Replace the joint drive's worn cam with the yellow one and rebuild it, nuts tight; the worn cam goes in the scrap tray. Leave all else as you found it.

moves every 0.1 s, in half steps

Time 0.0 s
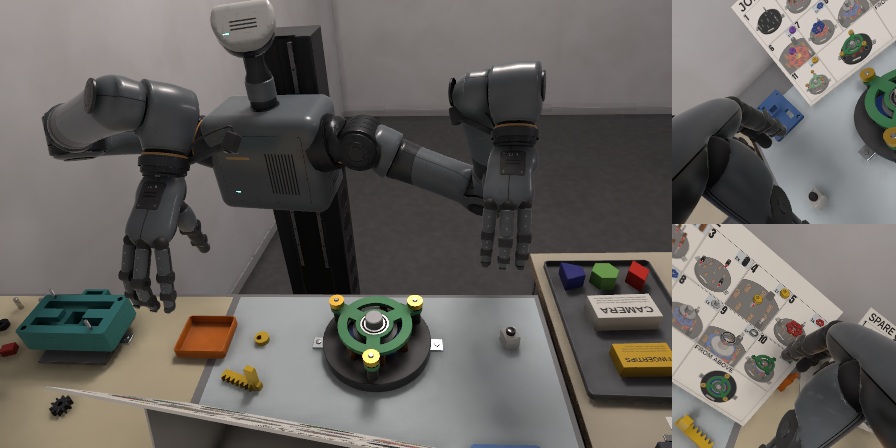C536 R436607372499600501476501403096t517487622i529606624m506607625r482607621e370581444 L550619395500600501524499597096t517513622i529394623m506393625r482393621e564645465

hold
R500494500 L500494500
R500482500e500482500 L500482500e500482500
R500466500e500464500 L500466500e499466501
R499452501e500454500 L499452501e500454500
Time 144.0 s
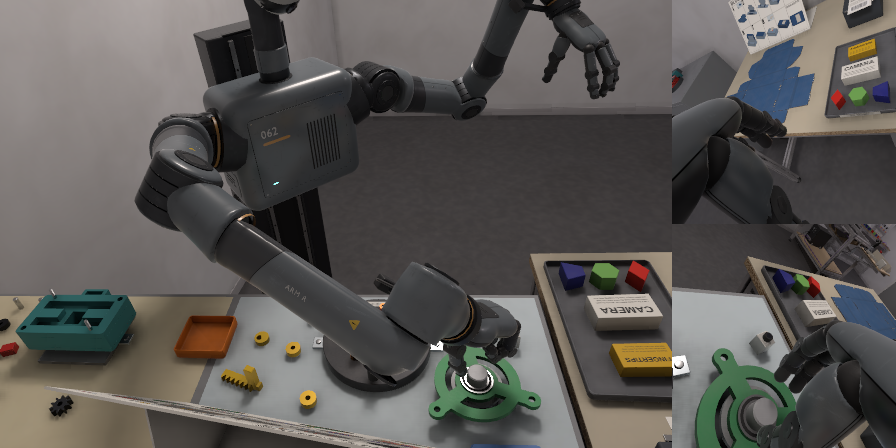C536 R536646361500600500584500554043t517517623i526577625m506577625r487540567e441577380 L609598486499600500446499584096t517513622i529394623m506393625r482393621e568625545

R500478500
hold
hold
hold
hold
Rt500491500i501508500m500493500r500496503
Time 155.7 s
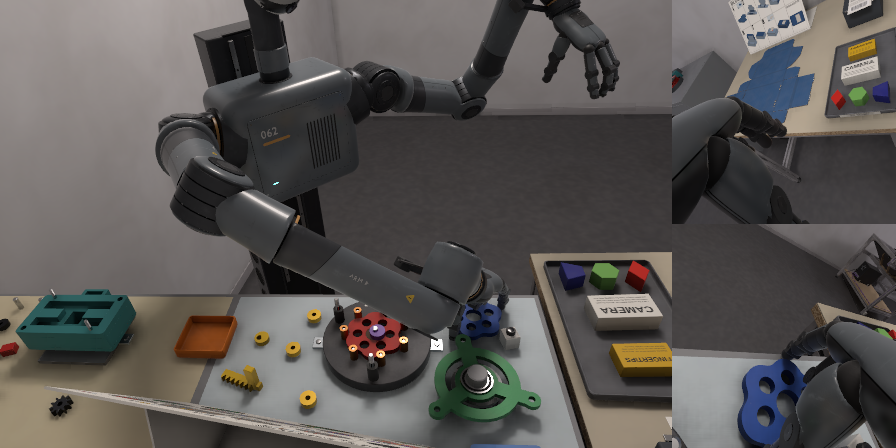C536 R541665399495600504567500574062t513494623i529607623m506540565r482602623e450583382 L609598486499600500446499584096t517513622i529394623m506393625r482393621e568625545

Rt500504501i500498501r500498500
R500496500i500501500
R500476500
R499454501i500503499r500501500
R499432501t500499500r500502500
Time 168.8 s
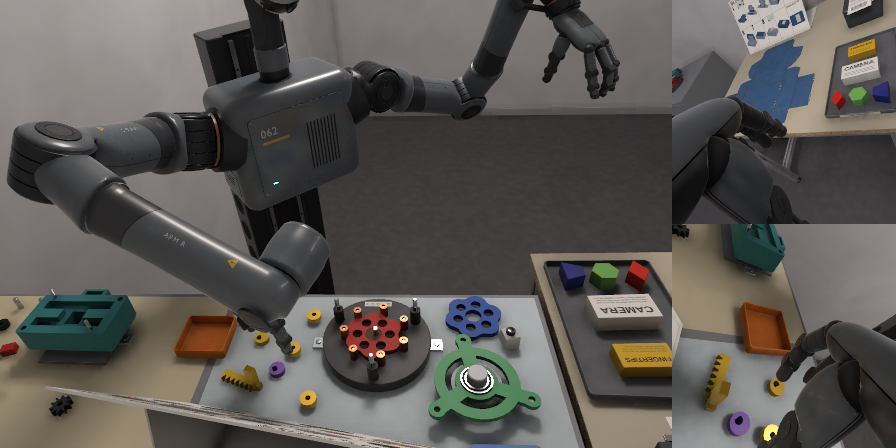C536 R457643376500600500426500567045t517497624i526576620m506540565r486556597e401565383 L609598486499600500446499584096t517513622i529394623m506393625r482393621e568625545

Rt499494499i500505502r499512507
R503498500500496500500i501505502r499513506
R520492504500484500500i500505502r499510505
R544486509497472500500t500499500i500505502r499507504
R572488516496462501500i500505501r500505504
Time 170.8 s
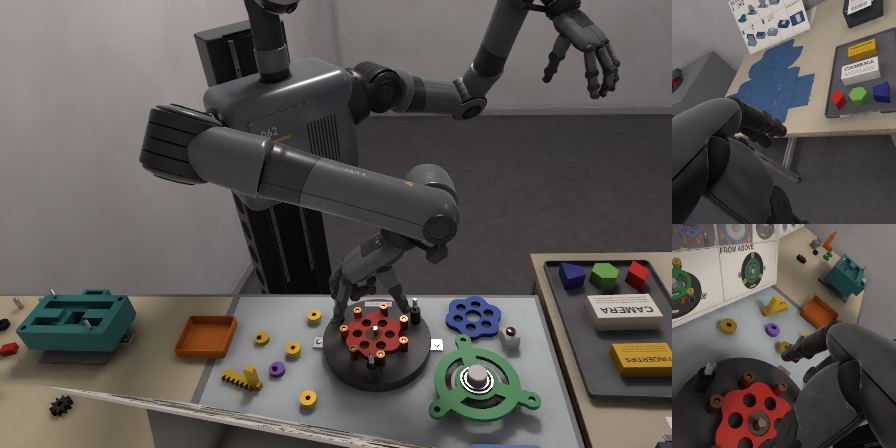C536 R498645384501600493400501497066t517491623i529605624m506540565r483598621e444564385 L609599486499600500446499584096t517513622i529394623m506393625r482393621e568625545

Rr499506500
hold
hold
Rr500501500
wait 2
R500520500
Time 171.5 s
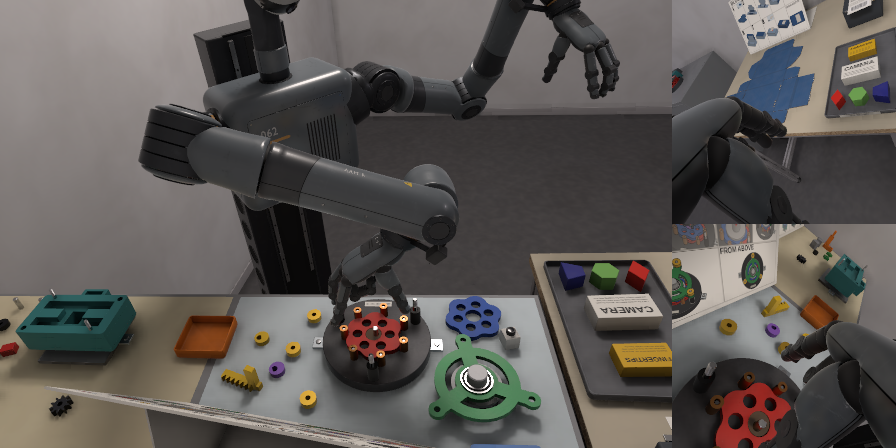C536 R498645384501600493400501497066t517490623i529605624m506540565r482604621e444564385 L609598486499600500446499584096t517513622i529394623m506393625r482393621e568625545

R500540497500502500500
R500550497
R500548497
R500548500
R500542500
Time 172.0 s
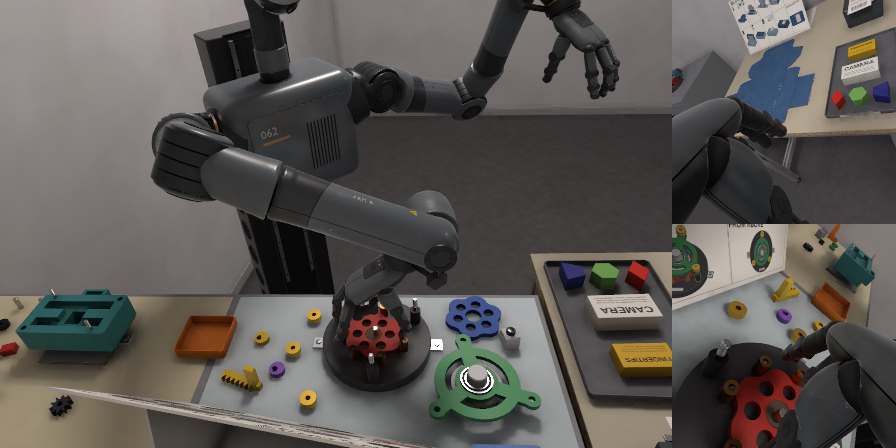C536 R498657384501600493400501498066t517490623i529605624m506540565r482604621e447571384 L609598486499600500446499584096t517513622i529394623m506393625r482393621e568625545

R499524501
R500506500
hold
Rr500500501
Rt499503500
Rt498510501i500500501r500501500
Rt498519503i499492503r500498500
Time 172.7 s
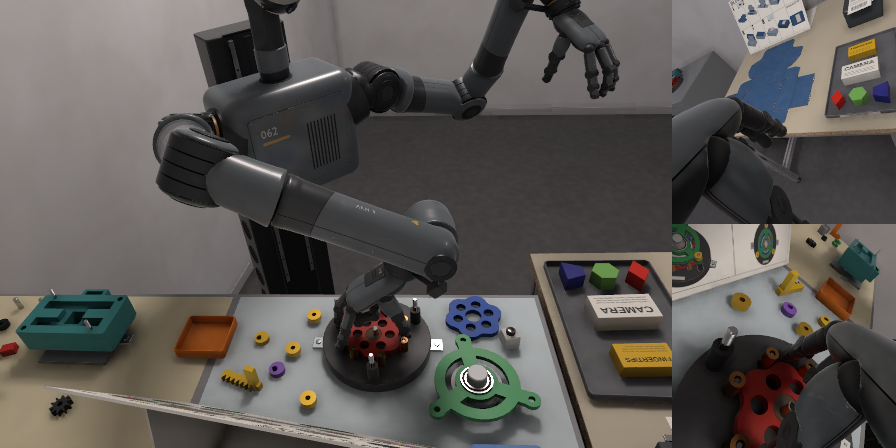C536 R498660384501600493400501498062t516494623i529606624m506540565r482605621e448573384 L609599486499600500446499584096t517513622i529394623m506393625r482393621e568625545

Rt499519502r501492502
Rt499519501i499492502r501493502
Rt498520500i499492502
Rt497520500r500497500
Rt497519500i499491502r500498500
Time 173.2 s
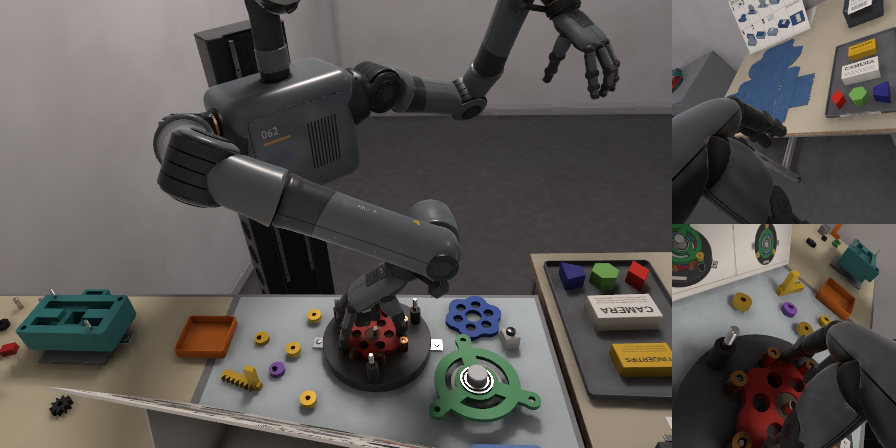C536 R499660384501600493400501498052t513503625i529603625m506540565r483602622e448573384 L609599486499600500446499584096t517513622i529394623m506393625r482393621e568625545

Rr500499500
Rt500518500
Rt503518501r500500501
hold
hold
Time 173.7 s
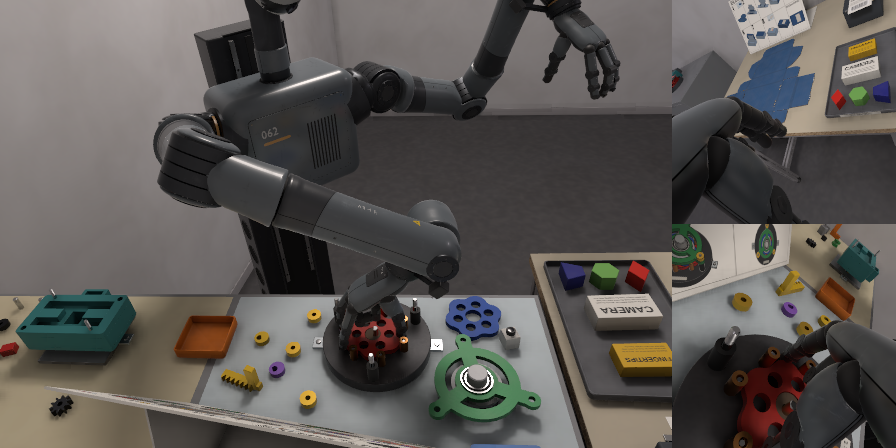C536 R499660384501600494400500498052t513503625i529602625m506540565r483601623e448573384 L609599486499600500446499584096t517513622i529394623m506393625r482393621e568625545

R499502501
R500502500
R500496500
R500490500
R499486501t503517501
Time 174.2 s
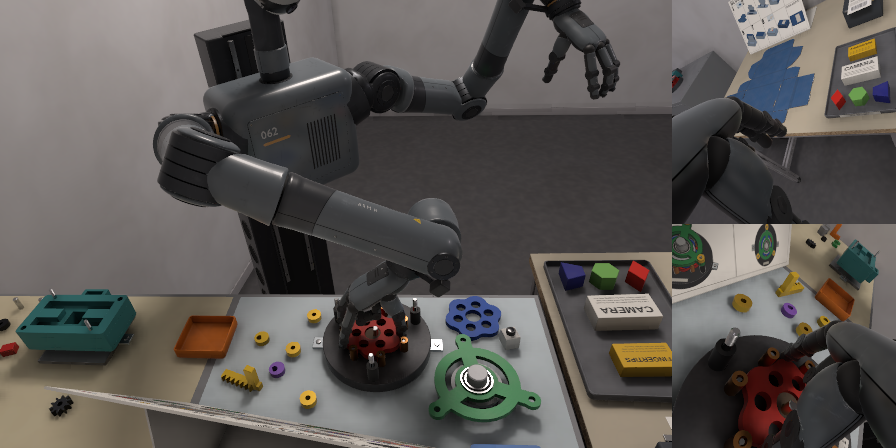C536 R499658384501600493400501498051t513504625i529604624m506540565r482602623e448572384 L609599486499600500446499584096t517513622i529394623m506393625r482393621e568625545

R499484501r500498500
Rt503516501r500497501
Rr500496501
Rt501516501
Rt500516500
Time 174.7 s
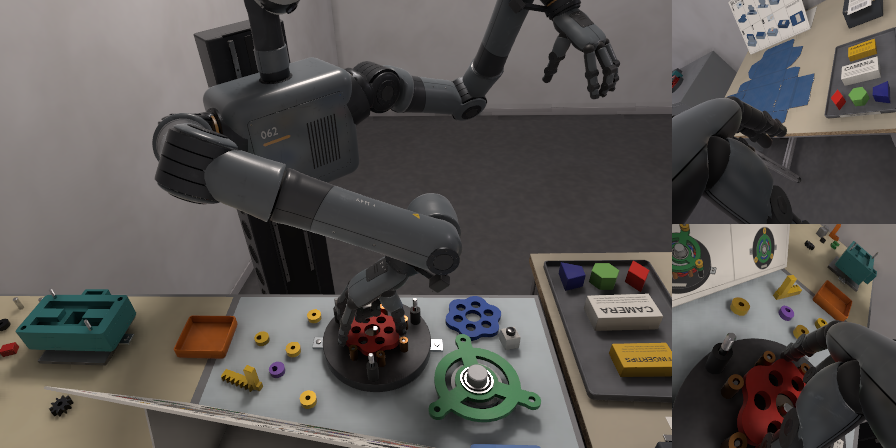C536 R499657384501600493400501498051t514504625i529604624m506540565r483601623e448571384 L609598486499600500446499584096t517513622i529394623m506393625r482393621e568625545

hold
hold
R500496500
R500482500500502500500
R500462500500504500500
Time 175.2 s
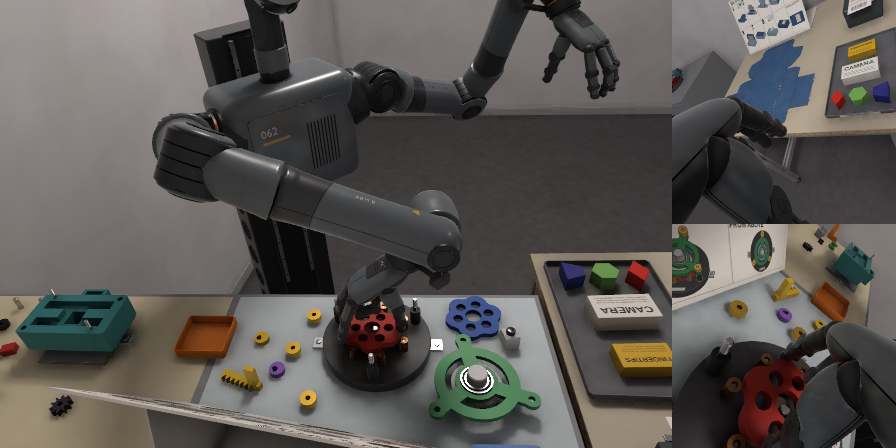C536 R499654384501600493400501499051t513504625i529604624m506540565r483601623e448571384 L609599486499600500446499584096t517513622i529394623m506393625r482393621e568625545

R501442501500516500500e490472507
R507432505500534500500e495476507
R531446510501564499500e514498506
R555472518501588499500
R569490521503600500500
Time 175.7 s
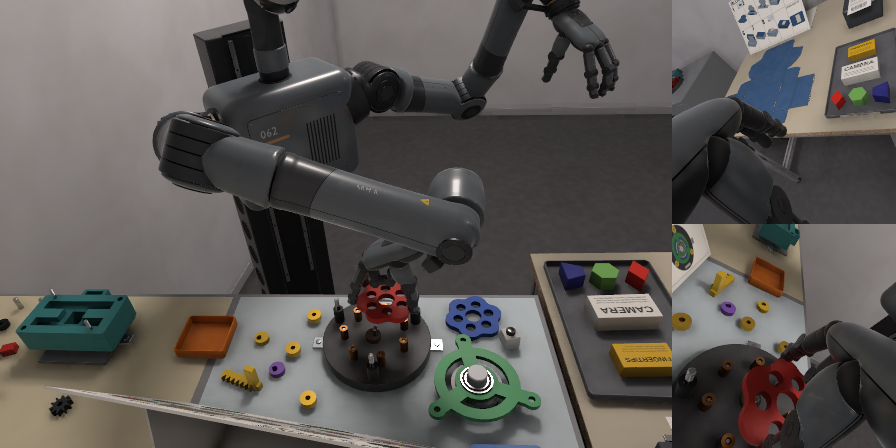C536 R507642387497600493414501550051t513504625i529604624m506540565r483601623e450569386 L609598486499600500446499584096t517513622i529394623m506393625r482393621e568625545

R573498523503602500500
R573500523501604499500
R571500524501604499500
R571500524501604499500
R570502523500602497500
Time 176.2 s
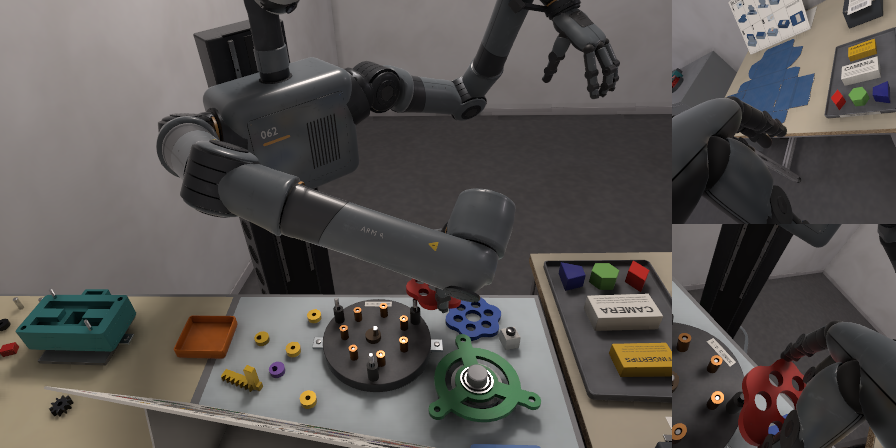C536 R527641394492600498491501600051t513504625i529604624m506540565r483601623e454578385 L609598486499600500446499584096t517513622i529394623m506393625r482393621e568625545

R573502523502604496500e472492488
R568506524502600496500
R553532516502588496500
R536562510502572496500
R518574505501546499500
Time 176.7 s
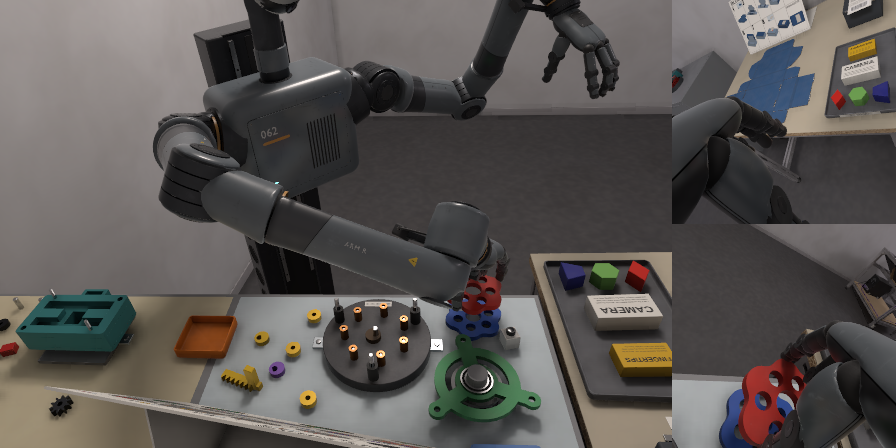C536 R541650399493600504564501576051t513504625i529604624m506540565r483602623e448577382 L609598486499600500446499584096t517513622i529394623m506393625r482393621e568625545

R506570500501526499500
R500560500500512497500
R499544501
R499524501
hold
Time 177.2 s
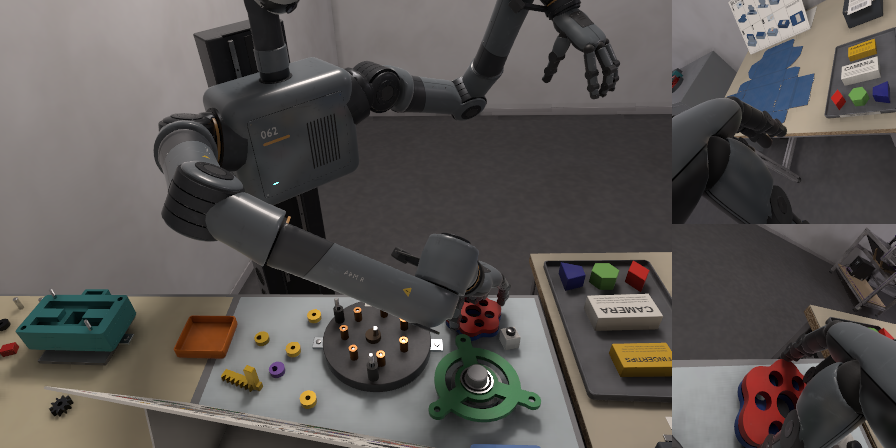C536 R541662399495600505570500571051t513504625i529604624m506540565r483602623e447584381 L609598486499600500446499584096t517513622i529394623m506393625r482393621e568625545

hold
hold
Rt508499501i500505498r500502500
Rt509501502
Rt509501502i501505498r500503500
Rt506498500i501505498r500501500
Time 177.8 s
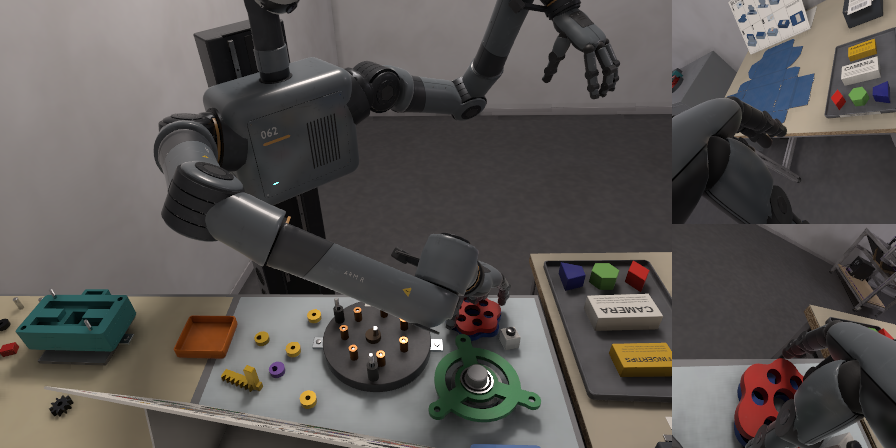C536 R541662399495600505570500571054t522505626i529609622m506540565r482604623e447584381 L609598486499600500446499584096t517513622i529394623m506393625r482393621e568625545

Rt499494499i500502500r500499500
Rt495492498i500499500r500499500
Rt494492498r500501499
Rt496493498
Ri500504499
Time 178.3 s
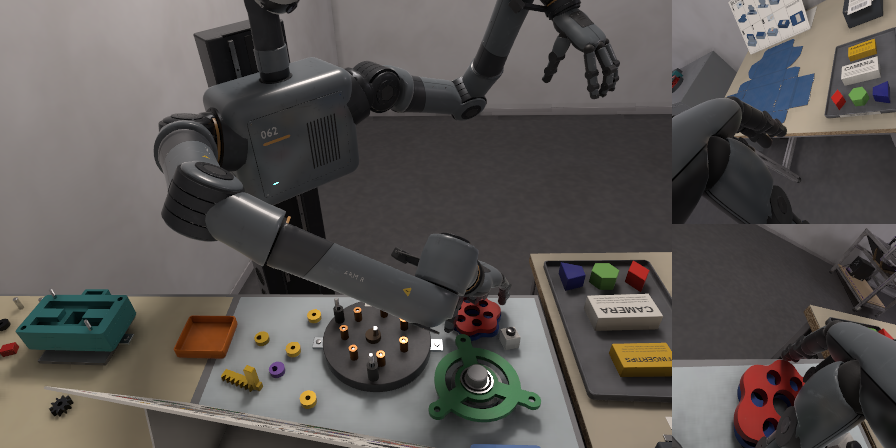C536 R541662399495600505570500571063t518494624i529606623m506540565r482605622e447584381 L609598486499600500446499584096t517513622i529394623m506393625r482393621e568625545

Rt499497499i500504498r500500499
hold
Rt500499500
R500498500t500499500i500499501
R500480500t500499500i500498501
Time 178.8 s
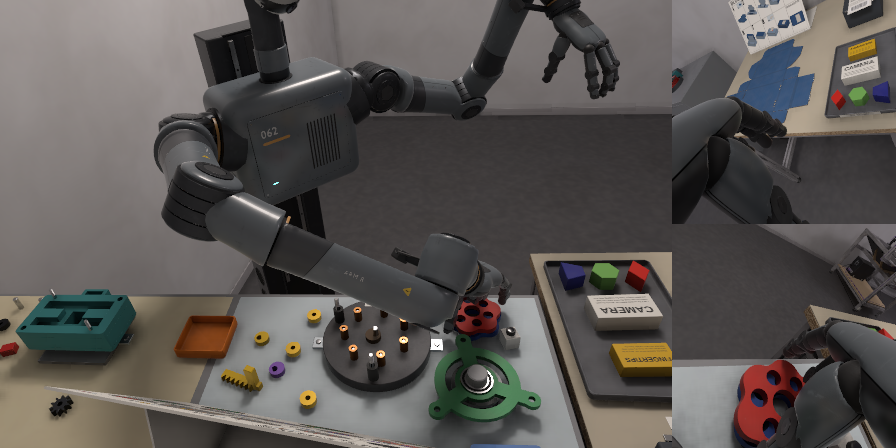C536 R541661399495600505570500571067t517491623i529610622m506540565r482604621e447584381 L609598486499600500446499584096t517513622i529394623m506393625r482393621e568625545

R500458500i500499501
R499440501
R499432501
R501436501
R499452501
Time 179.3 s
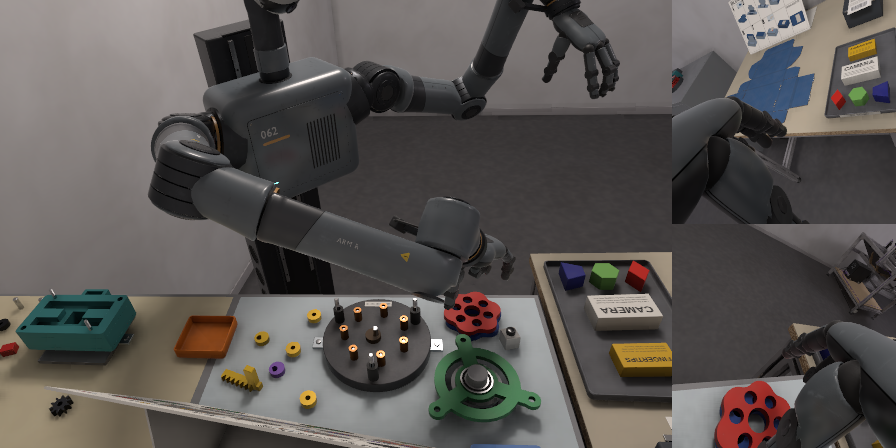C536 R541646399495600504570500571067t517491623i529609622m506540565r482604621e445576382 L609598486499600500446499584096t517513622i529394623m506393625r482393621e568625545

R499474501
R500490500
hold
hold
Rt500497499i500496502m500504510r502476499
Rt500496499r505441476
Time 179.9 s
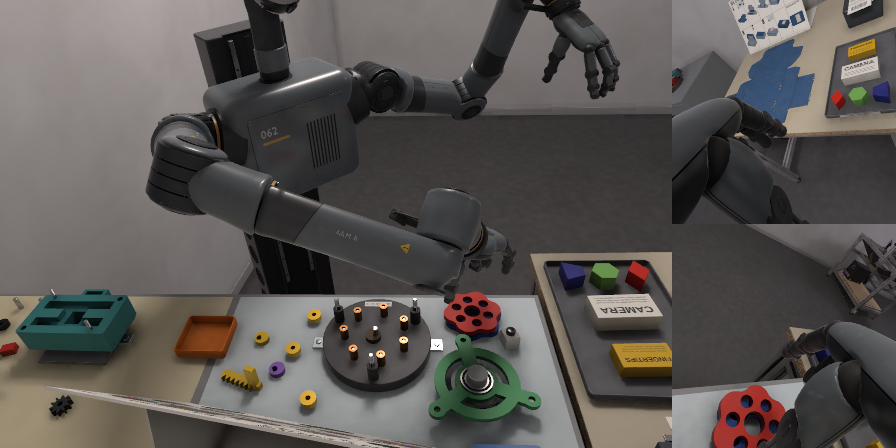C536 R541644399495600504570501571068t517490623i529608623m506541567r483598622e444574382 L609598486499600500446499584096t517513622i529394623m506393625r482393621e568625545

Ri500497501r504441449
hold
hold
Rr500499493
Rr500500495
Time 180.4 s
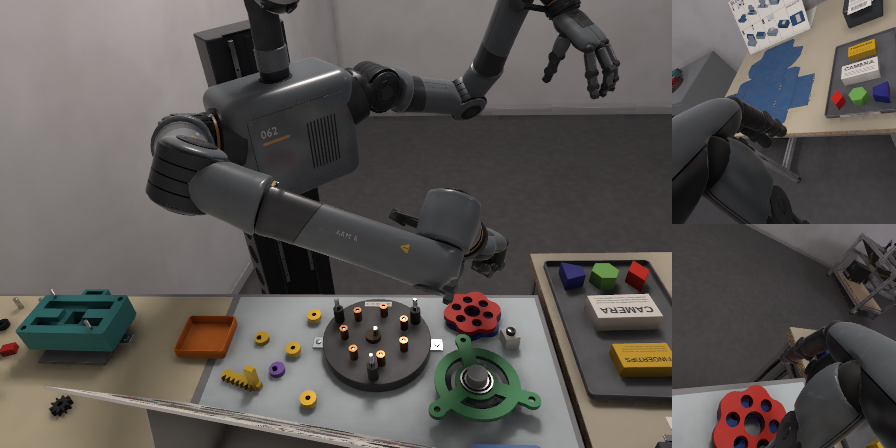C536 R541644399495600504570501571070t517487622i529602625m506544575r487539571e444574382 L609598486499600500446499584096t517513622i529394623m506393625r482393621e568625545

Rr500501496
hold
R496498498500498500500t500503501i500499500
R480492494499490499500t500508502i499493500
R459488489499480499500t500511502i499490500
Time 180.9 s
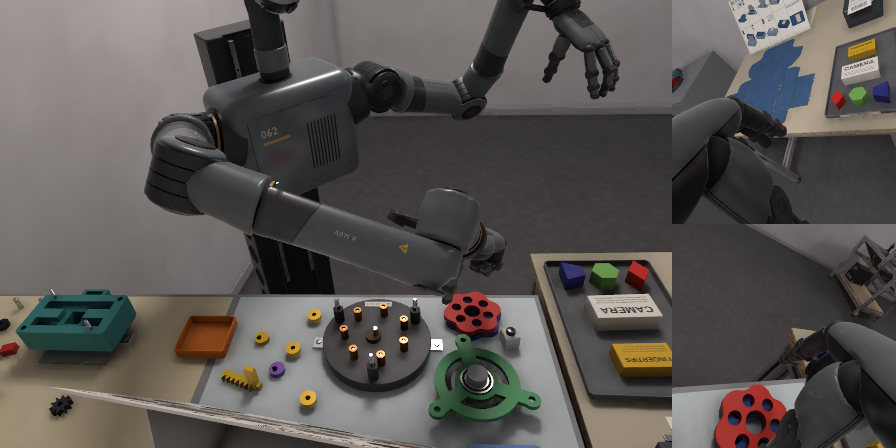C536 R539643398495600504568501573065t517490623i528599626m506544575r487540567e443574382 L609599486499600500446499584096t517513622i529394623m506393625r482393621e568625545

R434490482499474499500t500510501i499491499
R415496475497470497500t500510498i499491493
R406500472497468497500t500510493i499489487
R403502472499468499500t500511487i499489485e438494492
R405504474499468499500t500511486i499490490
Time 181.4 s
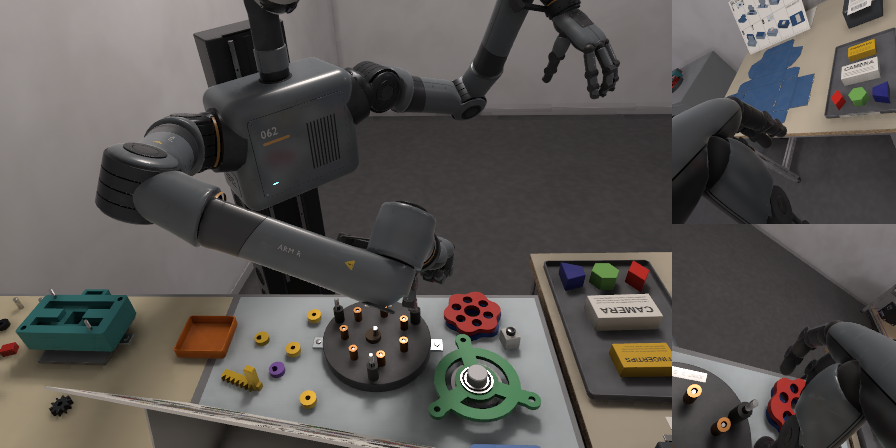C536 R518642391498600501546500589037t517509617i527580613m506544575r487540567e428573378 L609598486499600500446499584096t517513622i529394623m506393625r482393621e568625545

R409508475499468499500t500511490i499491496
R422532477499470499500t500510495i500497499
R438556481500476500500t500503499i500497500
R462564489500484500500t500502500i500499500
R486554494500490500500i500497500r500500499
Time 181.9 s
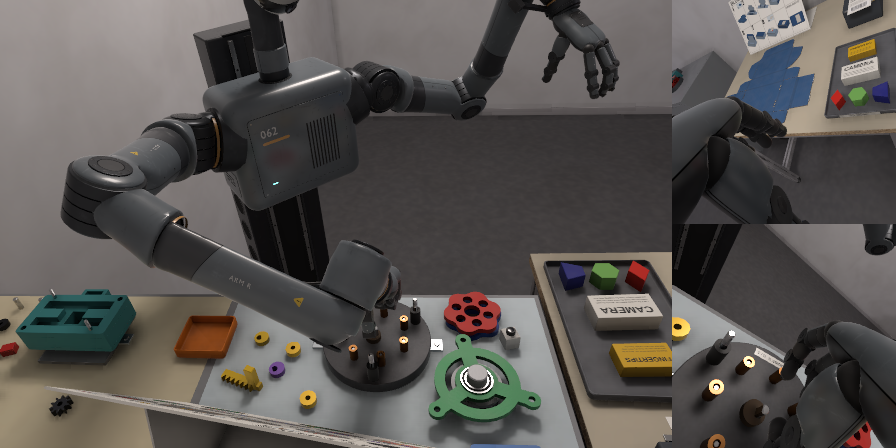C536 R500652386501600500524500597022t517520608i526572609m506544575r487540567e417577377 L609598486499600500446499584096t517513622i529394623m506393625r482393621e568625545

R499530499i500499500r500500499
Ri500499500
Rt500504499i499496499m500500499r500500499
Rt500501500i500501500m500500501r500500501
R499502501i500501500r500500501
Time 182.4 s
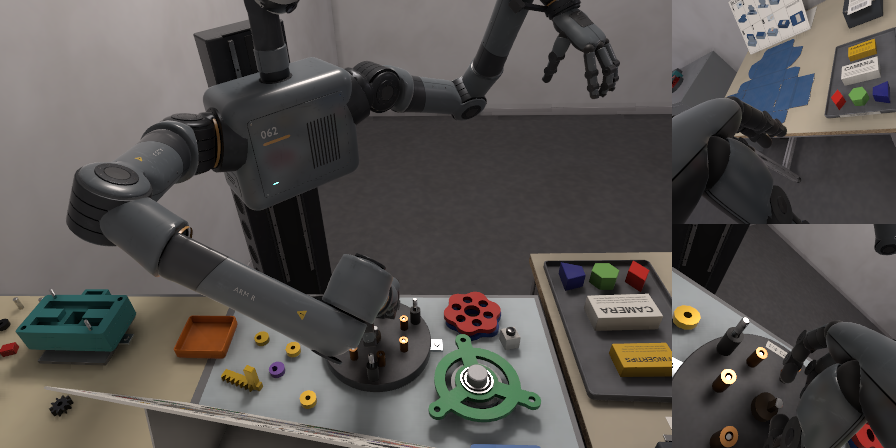C536 R499655386500600500522500598017t517523607i526568608m506544574r487540566e418579376 L609598486499600500446499584096t517513622i529394623m506393625r482393621e568625545

R500516503m500500501
R498532504
R500540503
R500536500
R500522500
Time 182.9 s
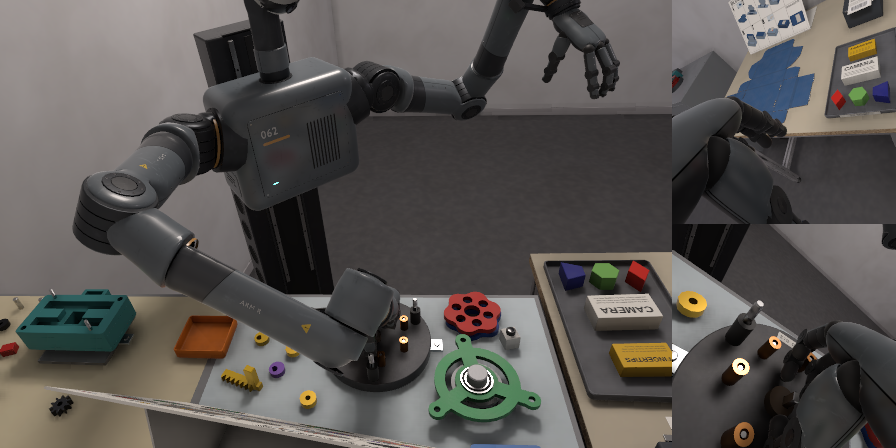C536 R499663387500600501522499598019t517522608i526570609m506544575r487540567e419582376 L609598486499600500446499584096t517513622i529394623m506393625r482393621e568625545

hold
hold
hold
Rt500503499i500498500
Rt500505499i500495500
Rt500505500
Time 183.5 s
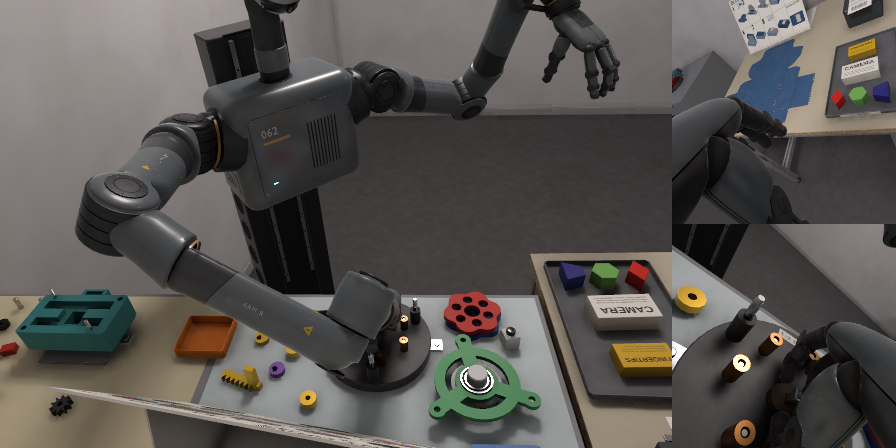C536 R500663387500600500522500598014t517525607i526567609m506544574r487540567e419583376 L609599486499600500446499584096t517513622i529394623m506393625r482393621e568625545

Ri500495500
Rt500497500i500495500
Rt500499499i500499499
Rt501503498i500497498m500500498r500500498
Rt501507498i500495497m500500497r500500497
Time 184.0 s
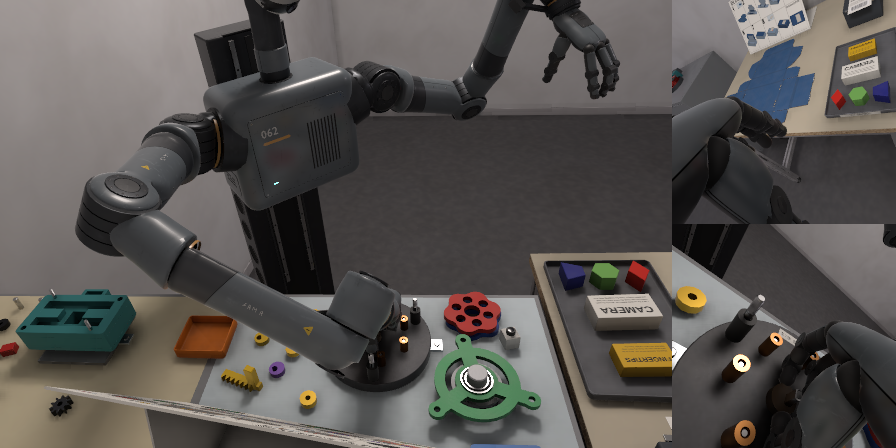C536 R500664387500600500522500598012t517526607i526564608m506545573r487540566e419583376 L609599486499600500446499584096t517513622i529394623m506393625r482393621e568625545

hold
Rt500506499i499492498m500500497r500500497
Rm500500497r500500497
Ri499492497m500500497r500500497
R497500500t502506498m500500497r500500497
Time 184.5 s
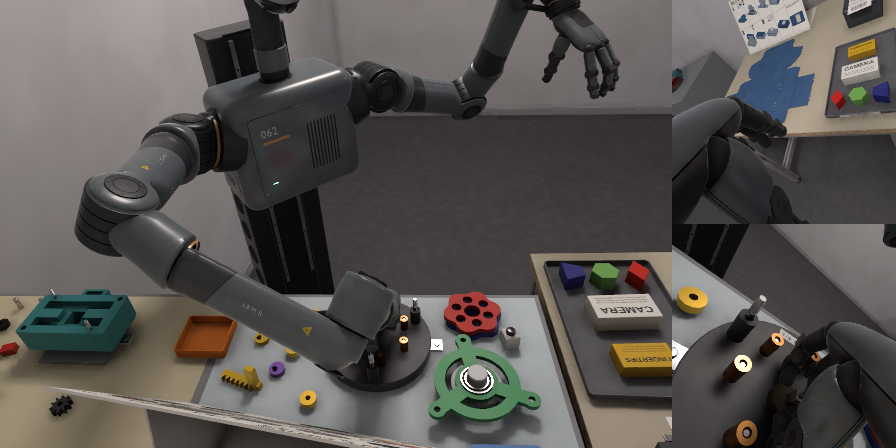C536 R499663387500600500522500598011t516527607i526564609m506545568r487541561e419583376 L609598486499600500446499584096t517513622i529394623m506393625r482393621e568625545

R497488500m500500497r500500497
R497474500
R497466500m500500497r500501498e496476504
R497468500
R497480500
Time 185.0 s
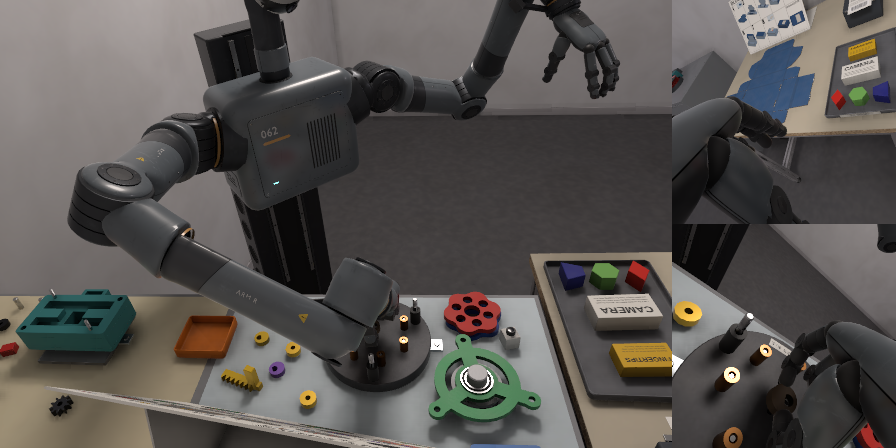C536 R499657386500600500522500598011t516527607i526564609m506545564r487541558e418579376 L609598486499600500446499584096t517513622i529394623m506393625r482393621e568625545

Rm500500499r500501499
Rt502503499i500494498
Rt501501499i500496498r500501499
R500498500m500500501r500500501
R500482500
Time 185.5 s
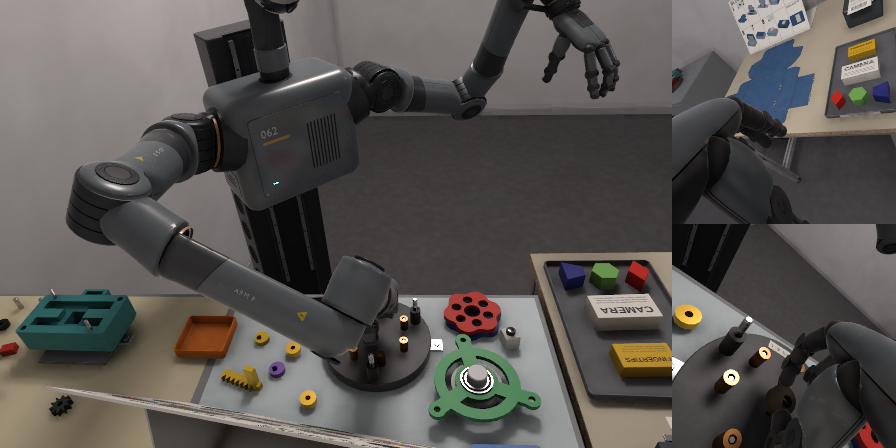C536 R499656386500600500522500598011t517527608i525564609m506545564r487542557e418578376 L609599486499600500446499584096t517513622i529394623m506393625r482393621e568625545

R500462500m500500502
R501444501
R500436503
R501442501
R500458500
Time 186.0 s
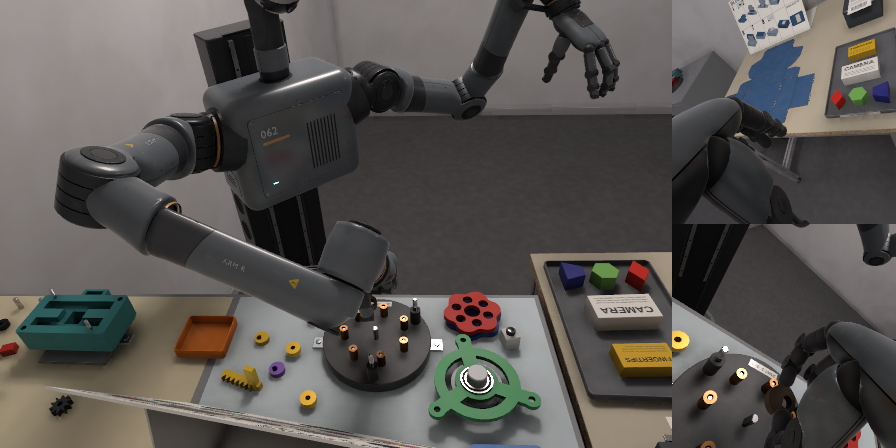C536 R499642387501600500522500598011t517527608i526564609m506545566r487542558e416573378 L609598486499600500446499584096t517513622i529394623m506393625r482393621e568625545

R500478500
hold
hold
hold
B500500497
B500500487
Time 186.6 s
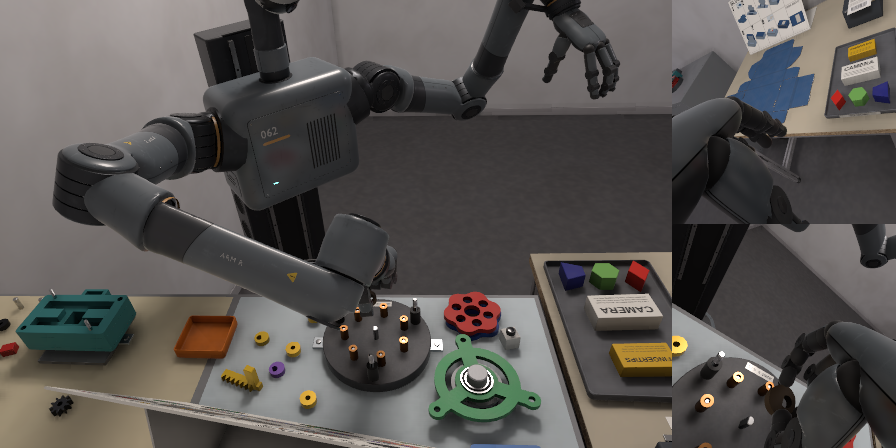C536 R499640386500600500522500598011t517527608i526564609m506545566r487542558e415572378 L609598485499600500446499584096t517513622i529394623m506393625r482393621e568625545

B500500471
R497500497 L497500497 B500500455
B500500443
R494500497 L496498496 B500500435
B500500430
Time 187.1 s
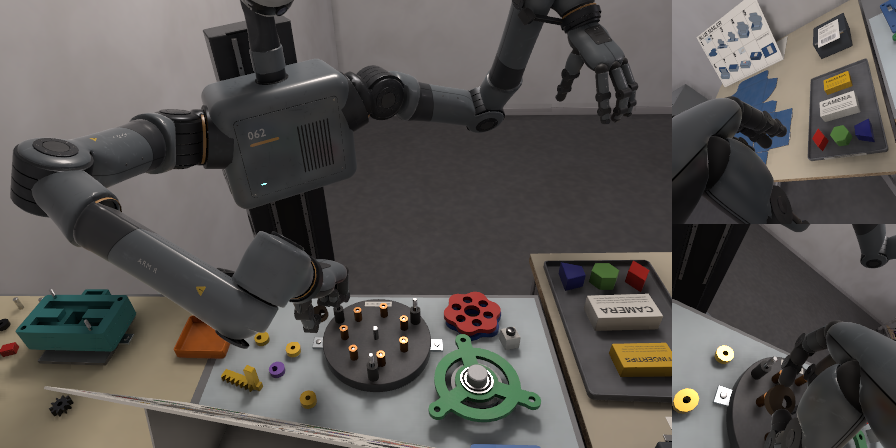C536 R477640379500600500540500592011t517527608i526564609m506545566r487542558e396572386 L604599455499600500463499593096t517513622i529394623m506393625r482393621e574625525

R499500501 B500500427
R499500501500502500500 L500500500 B500500427
B500500430
R500500500500500500500 B500500437
B501500448
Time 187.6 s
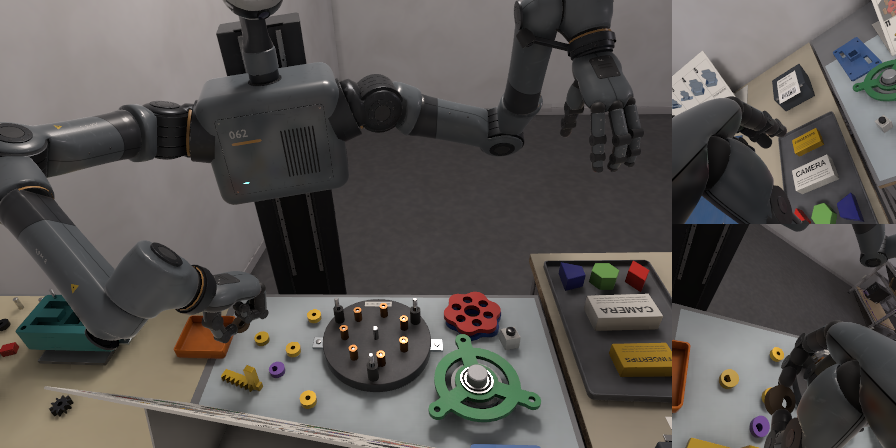C536 R446640377500600500563500578011t517527608i526564609m506545566r487542558e369572405 L588598418500600501488499599096t517513622i529394623m506393625r482393621e578624492

L503500503 B501500461
B500500475
R504500502 B500500489
L503500506
hold
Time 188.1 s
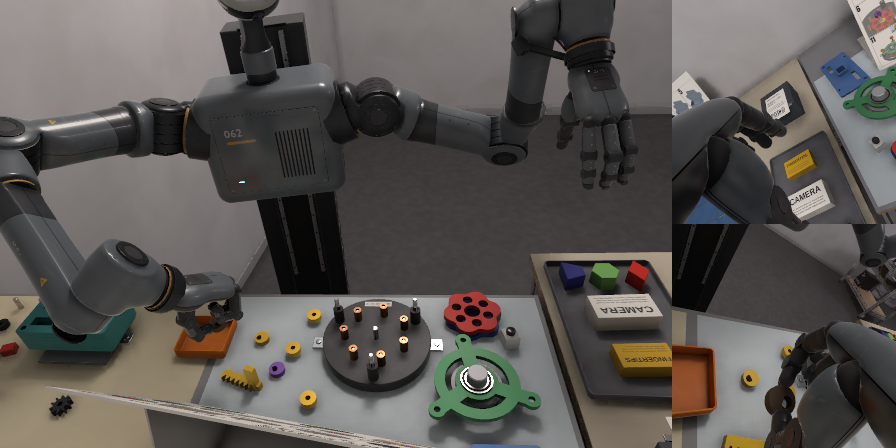C536 R439640378500600500567500574011t517527608i526564609m506545566r487542558e362572412 L583598410500600501495499600096t517513622i529394623m506393625r482393621e577625482

R501500499
hold
hold
hold
hold
R482500516500504500500
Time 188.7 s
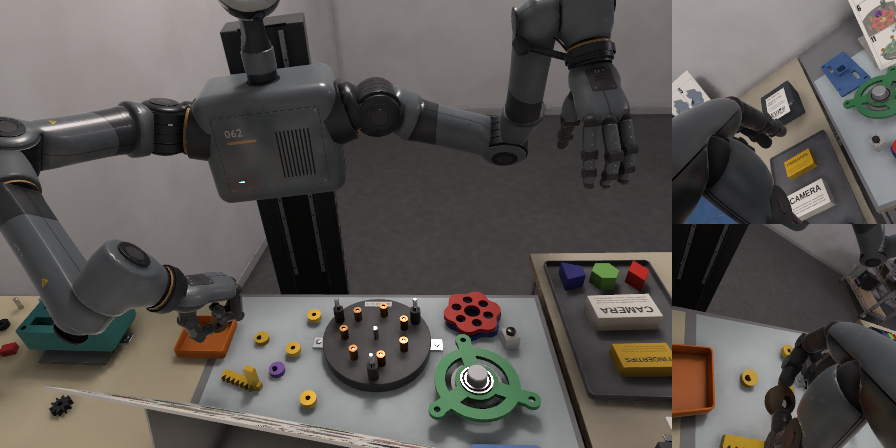C536 R439640378500600500567500574011t517527608i526564609m506545566r487542558e362572412 L584599410500600501494499600096t517513622i529394623m506393625r482393621e577625482

R462502535500510500500
R443506550500516500500
R436514557500518500500
R441534552501516499500t500502499
R456554541501514499500t500503498i500496498m500500499
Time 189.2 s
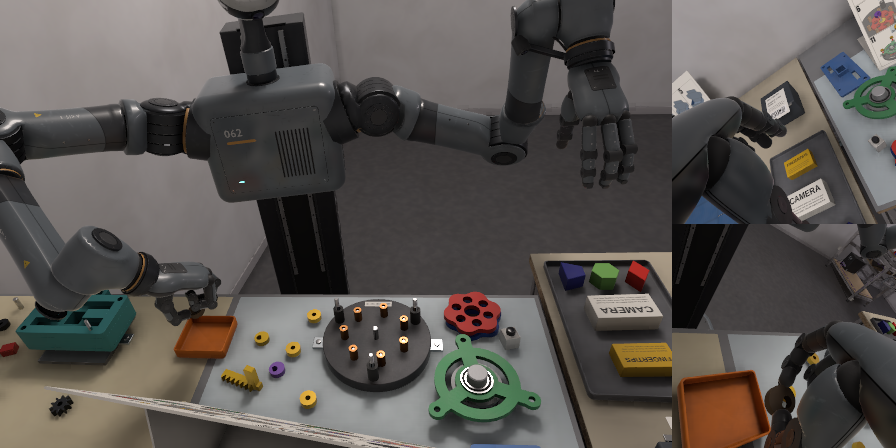C536 R424646391501600500577500563011t517527608i526564609m506545566r487542558e347572425 L583598411500600501495499600096t517513622i529394623m506393625r482393621e577625482

R475558523501510501500t500504498i499495498r500500499
R488550508t501503498i500496498m500500498
R497530500t501502499i500497499m500500499
R500510500500500500500m500500501
Rr500500501
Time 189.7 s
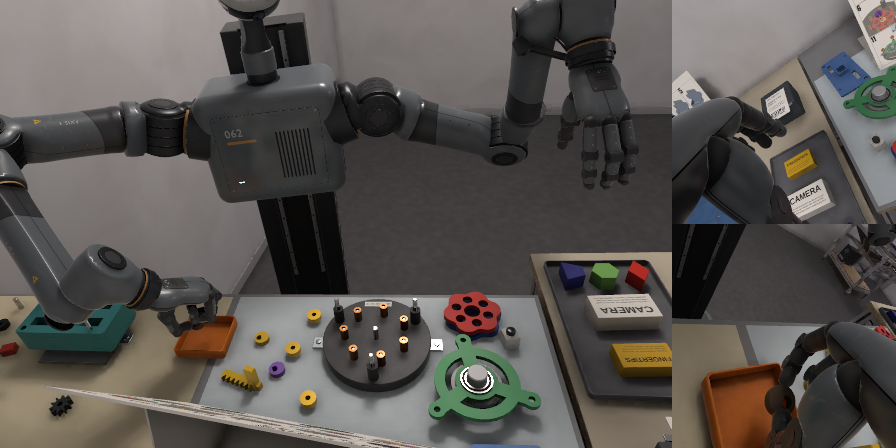C536 R422654393500600500579500561011t517527608i526564609m506545565r487542557e344575427 L584599410500600501494499600096t517513622i529394623m506393625r482393621e577625482

hold
R500502500
R498518504
R498534507
R500540506
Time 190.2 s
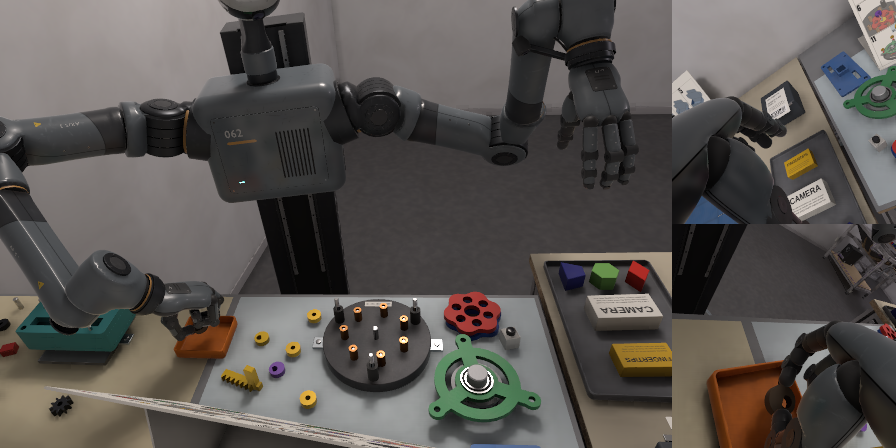C536 R422659394500600500579500561011t517527608i526564609m506545566r487542558e344576427 L584599410500600501494499600096t517513622i529394623m506393625r482393621e577625482

R500538503
R500536500e506508489
R500532500
R500520500
hold
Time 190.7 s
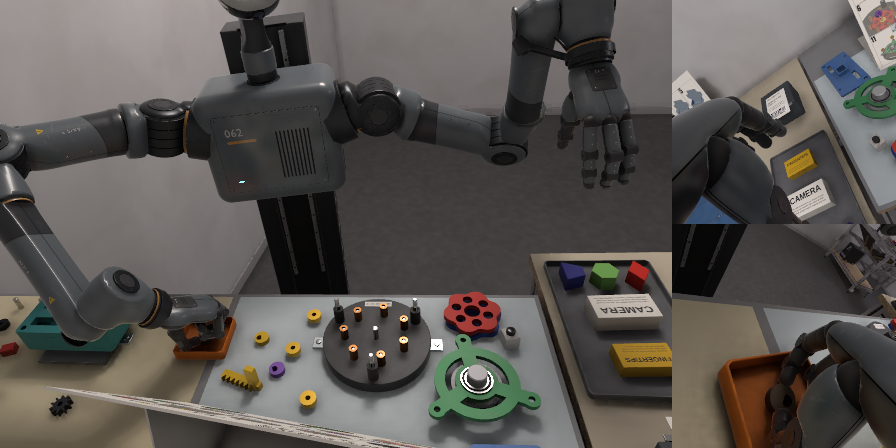C536 R422666394500600500579500561011t517527607i526565609m506545566r487542558e345579424 L584598410500600501494499600096t517513622i529394623m506393625r482393621e577625482

Rt500502499i500495498
Ri500494498m500500499r500500499
Ri500495498
Rt500501500i500498500r500501500
Rt500499500i500501500m500500501r500500501
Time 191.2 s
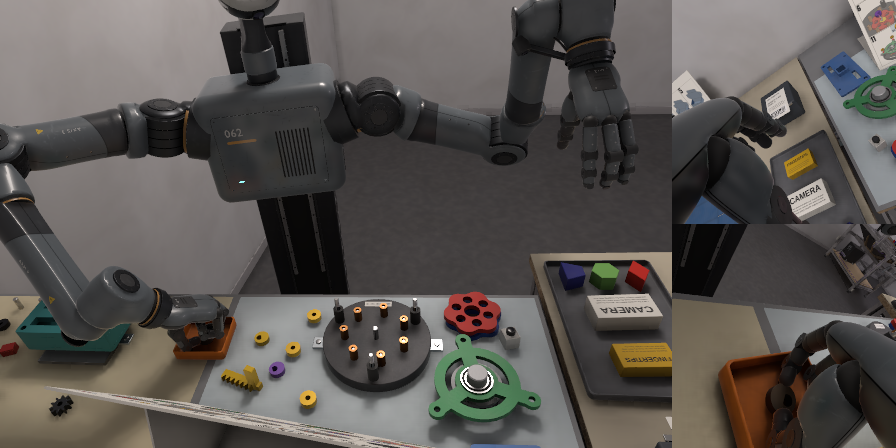C536 R422666394500600500579500561011t517528607i526565610m506545565r486543558e345579424 L584599411500600501494499600096t517513622i529394623m506393625r482393621e577625482

Rt500498500i500502500m500500501
Rt500497500i500502499
Rt500496501i500503500
Rt500495501i501505500
Rt500494501
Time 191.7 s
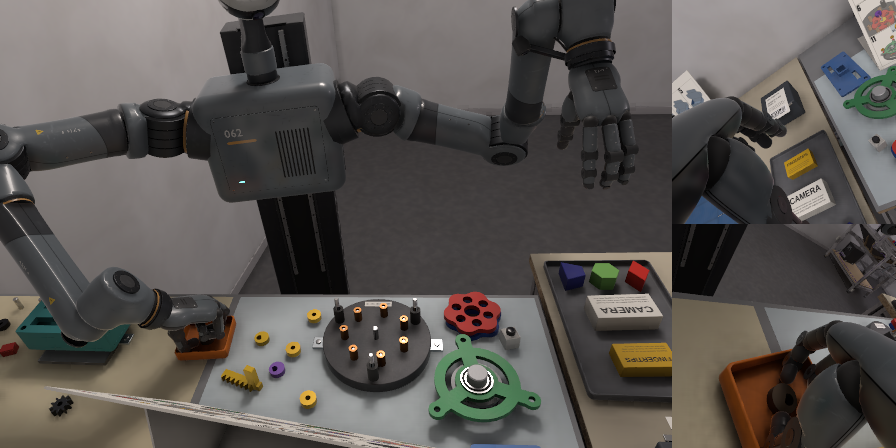C536 R422667394500600500579500561017t517523607i526569609m506545566r487542558e345579424 L584599410500600501494499600096t517513622i529394623m506393625r482393621e577625482

Rt500496500i501504500
Ri500501500
hold
Ri500499500m500499509r500498508
R500496500t500503500i500496499m500499508r500498507
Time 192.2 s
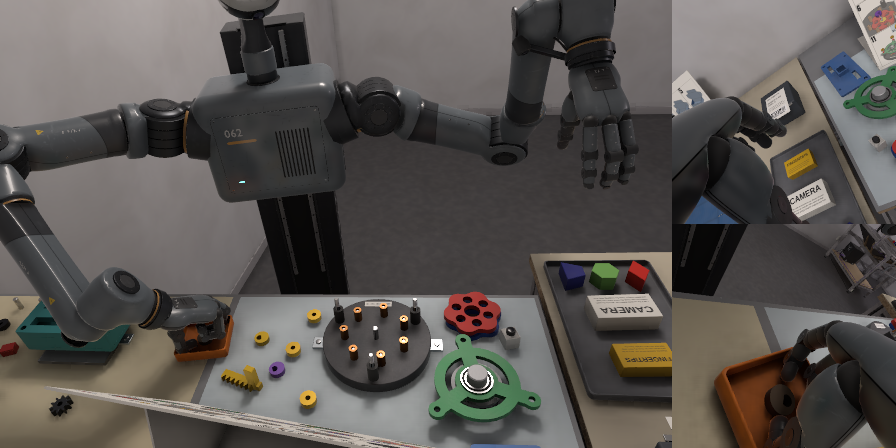C536 R422667394500600500579500561019t517521607i526570609m506544570r487541562e345579424 L584598410500600501494499600096t517513622i529394623m506393625r482393621e577625482

R500478500t500507499i499494498m500500503r500499502
R500456500t500508499i499493498m500500497r500500497
R501438501500496500500t500499501i500503501m500500502r500500502
R503428503500490500500m500500504r500500504
R511416500500480500500
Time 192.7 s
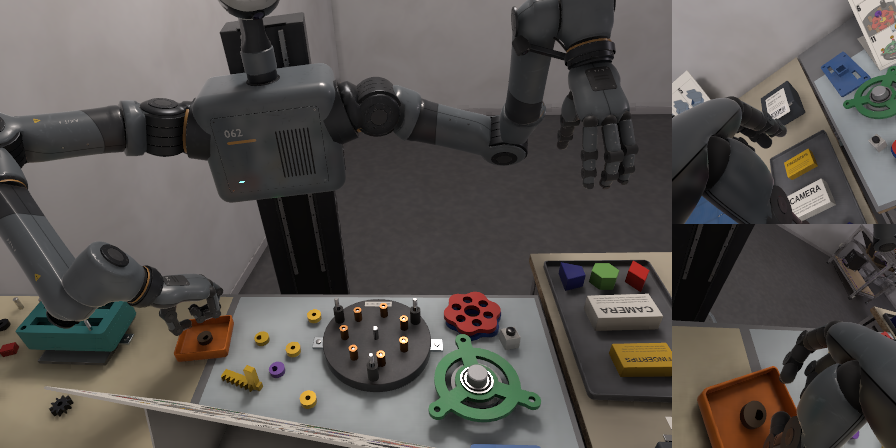C536 R422652394500600499576500565016t517524608i526569609m506544574r487540566e344575427 L583598410500600501494499600096t517513622i529394623m506393625r482393621e577625482

R526414498500466500500
R560440494501438501500e568478435
R592474494501414501500e613488398
R606500491500404503500
R599514493499408501500
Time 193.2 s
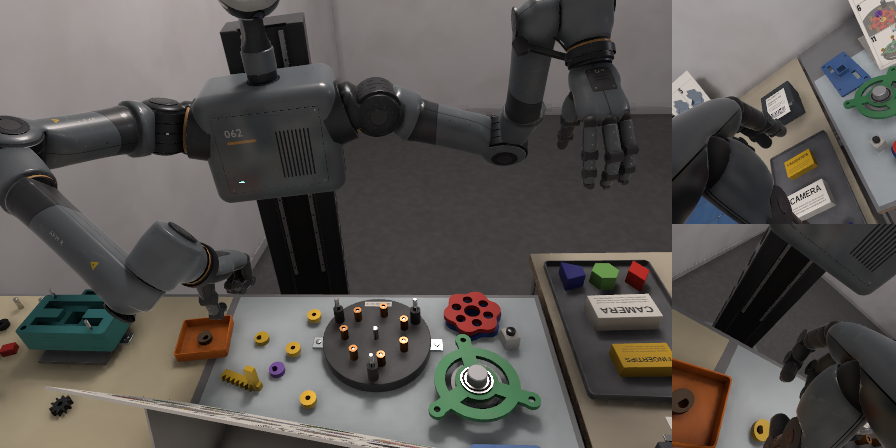C536 R442642392500600500517500598018t517523608i526570609m506544575r487540566e365571410 L584599410500600501494499600096t517513622i529394623m506393625r482393621e577625482

R564532498500432500500
R527544502500460500500
R504532502497480500500
hold
R500500500500500500500
